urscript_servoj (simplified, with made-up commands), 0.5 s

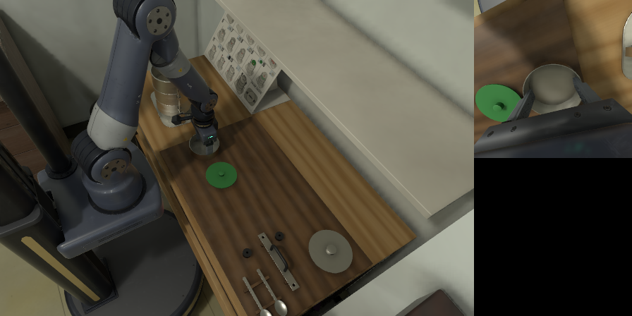R joints -12 35 116 1 29 16, 375 66 32, 0 1 -100, 8 100 1, 80. Torso joints 453. Base. Camera 69 -564 907, 35 48 -80, 86 -51 7
servoj([-0.2017, 0.6093, 2.0273, 0.0134, 0.4997, 0.2705])
rq_move(71)
set_torso([0.453])
set_base([0.000, 0.000, 0.0000])

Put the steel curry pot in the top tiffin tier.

servoj([-0.2169, 0.5283, 2.0191, 0.0119, 0.5886, 0.2877])
rq_move(42)
set_base([0.000, 0.000, 0.0001])
